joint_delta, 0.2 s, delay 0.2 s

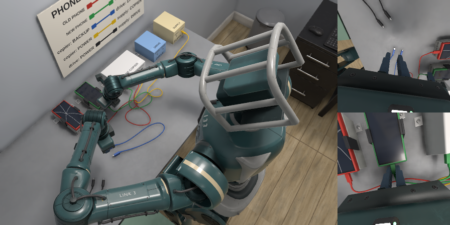R joints 73 -5 -84 56 56 -77 61, 578 67 53, 31 1 -95, 1 -100 -1, 12. L joints 114 55 -121 116 98 -74 128, 406 242 142, -1 0 -100, 95 -32 -1, 20. Torso joints 435. Base. Camera -4 475 1122, 27 -44 -85, -80 -60 5

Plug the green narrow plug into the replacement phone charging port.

R499500500499499501500512 B500500500
